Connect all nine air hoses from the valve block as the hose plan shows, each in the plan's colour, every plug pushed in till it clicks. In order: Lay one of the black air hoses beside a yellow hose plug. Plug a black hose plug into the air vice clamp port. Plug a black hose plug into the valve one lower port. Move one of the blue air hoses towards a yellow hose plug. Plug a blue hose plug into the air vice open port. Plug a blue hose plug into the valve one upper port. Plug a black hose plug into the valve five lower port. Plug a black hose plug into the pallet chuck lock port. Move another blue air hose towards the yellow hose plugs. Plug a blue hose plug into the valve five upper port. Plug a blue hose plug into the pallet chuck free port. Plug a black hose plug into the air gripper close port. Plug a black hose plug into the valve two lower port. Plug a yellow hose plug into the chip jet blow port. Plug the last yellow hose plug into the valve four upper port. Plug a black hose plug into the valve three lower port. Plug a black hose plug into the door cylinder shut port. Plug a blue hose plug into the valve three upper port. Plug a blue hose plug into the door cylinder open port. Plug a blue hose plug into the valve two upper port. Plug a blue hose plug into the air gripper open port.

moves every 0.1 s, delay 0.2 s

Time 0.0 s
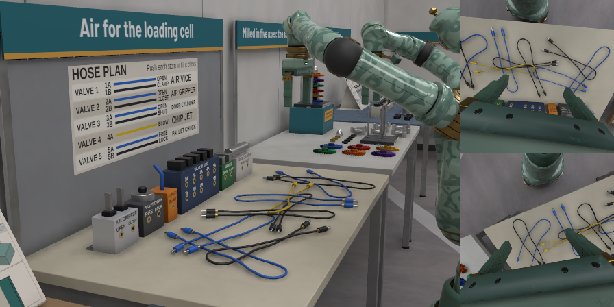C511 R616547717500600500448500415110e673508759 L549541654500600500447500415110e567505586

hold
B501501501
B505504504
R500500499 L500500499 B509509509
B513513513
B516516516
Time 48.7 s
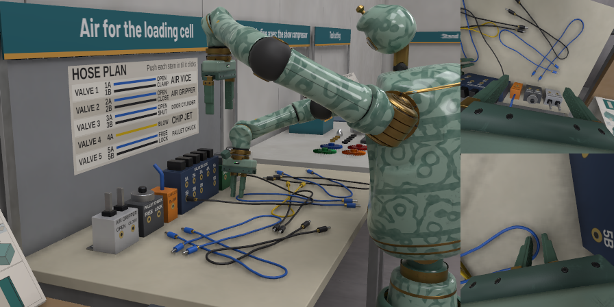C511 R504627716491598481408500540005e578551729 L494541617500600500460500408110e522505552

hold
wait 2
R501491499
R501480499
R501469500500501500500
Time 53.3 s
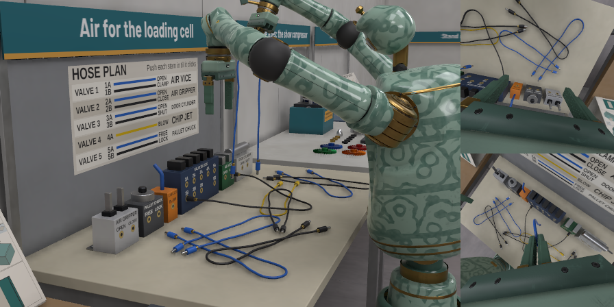C511 R516505710462591481456500590005e599492726 L494541617500600500460500408110e522505552

hold
hold
hold
hold
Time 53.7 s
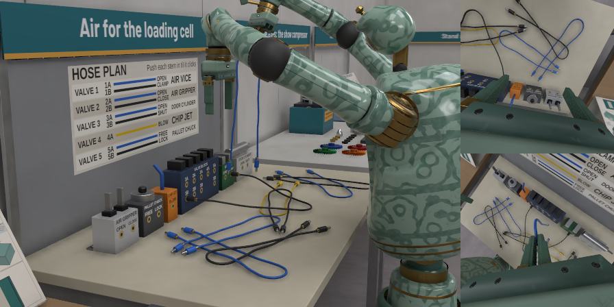C511 R516505710462591481456500590005e599492726 L494541617500600500460500408110e522505552

hold
hold
hold
R499501497500503500500
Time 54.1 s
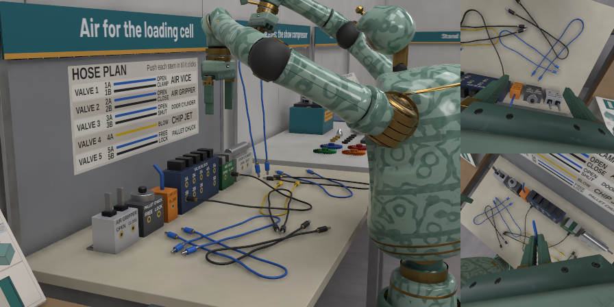C511 R516505710462591481456500590005e599492726 L494541617500600500460500408110e522505552

R497504495500508500500
R495507491500513500500
R494508489500516501500
R494509487500519501500
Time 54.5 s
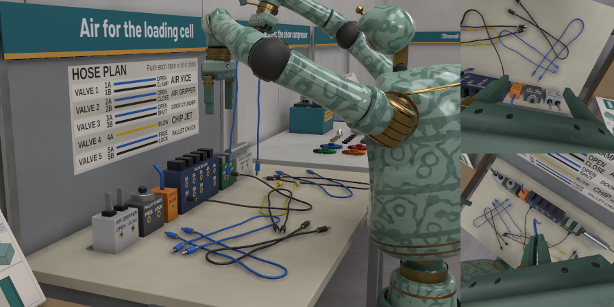C511 R514507708461591485465500594005e599492726 L494541617500600500460500408110e522505552

R494510487500520500500
R493510487500520500500
R493511487500520500500
R494512487500520500500
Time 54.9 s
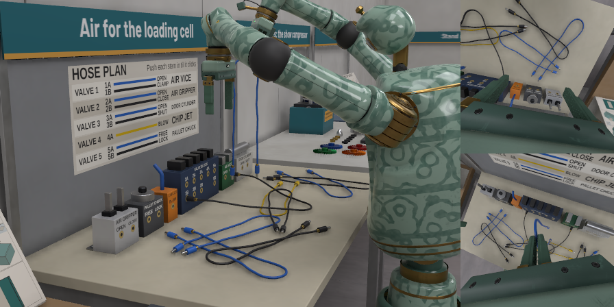C511 R512511703458591495489500599005e598491725 L494541617500600500460500408110e522505552

R495512488500519500500
R498516490500518500500
R502521494500517500500
R507524500500511500500
